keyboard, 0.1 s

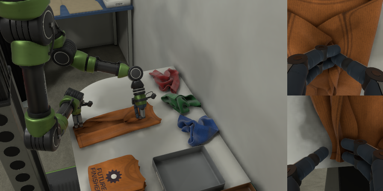R -323 1125 1099, 1 100 0, 30 0 -95, 19, tips 0 -19 145, 12 17 147, -12 18 146. L -11 1122 1139, 1 100 -1, 34 -1 -94, 0, tips 0 3 141, 12 -1 143, -12 -7 145. Base. Camera 1152, 0 65 76, 100 0 0

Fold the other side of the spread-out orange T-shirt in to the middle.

R> x4 thumb 0 -4 2 index 0 3 1 middle 0 3 1
